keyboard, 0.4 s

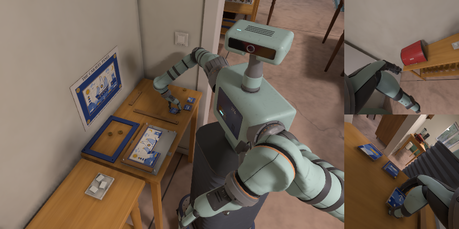R 17 1080 1159, 0 100 0, 87 0 -49, 47, tips 13 8 105, 18 67 105, 4 67 105. L 69 516 220, 0 100 0, 95 0 31, 81, tips 13 10 103, 18 -89 104, 3 -90 105. Base. Camera 1092, 0 70 72, 100 0 0

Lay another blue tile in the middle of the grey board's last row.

R> a1 r20 x17 thumb 0 12 -2 index 0 -9 -1 middle 0 -6 0
